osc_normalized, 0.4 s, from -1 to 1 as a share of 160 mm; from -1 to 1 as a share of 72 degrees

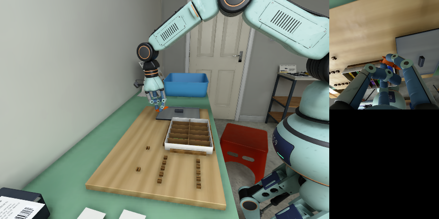R 569 -60 906, -12 0 -99, -63 -77 8, 22, tips 0 27 106, 13 6 150, -14 7 150. Base. Camera 378 592 1181, 21 -90 -39, -97 -22 -2

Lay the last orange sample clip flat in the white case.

[-0.185, 0.087, 0.083, 0.077, 0.071, 0.466, 0.89, 0.000, 0.000, 0.000, 0.000, 0.000, 0.000, 0.000, 0.000, 0.000, 0.000, 0.000, 0.000]
